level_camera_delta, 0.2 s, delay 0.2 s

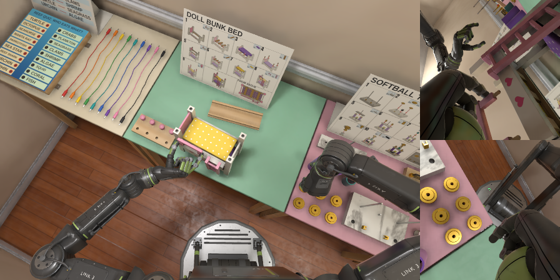R 326 875 158, 1 91 42, -2 42 -91, 40, tips 15 9 124, 15 85 126, 6 44 74, -10 40 66, -21 39 60. L -77 879 252, 48 -11 87, -87 0 49, 53, tips 15 0 124, 15 -92 126, 6 -45 62, -11 -42 56, -22 -42 51. Base. Camera 1829, -1 95 31, 100 1 0

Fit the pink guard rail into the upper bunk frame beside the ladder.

R500500500500500500499t500500500i500500500m500500500r500500499l500500500 L504506505501501499485t501484501i501517501m500501501r500500500l501501500 B500500500
